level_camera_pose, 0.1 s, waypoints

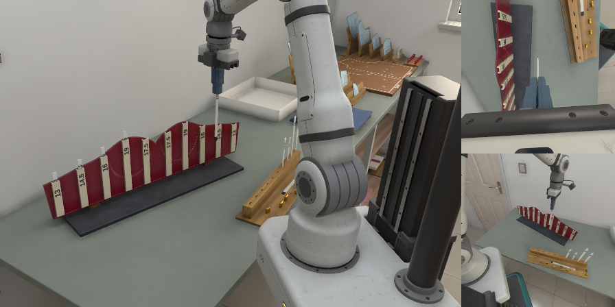R -21 432 1237, 0 100 0, 77 0 -63, 1. Base. Camera 768, 2 46 89, 100 -4 0
R495608559500600500577500437001 B500500500

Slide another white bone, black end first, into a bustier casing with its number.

R489606557499600500575501434000
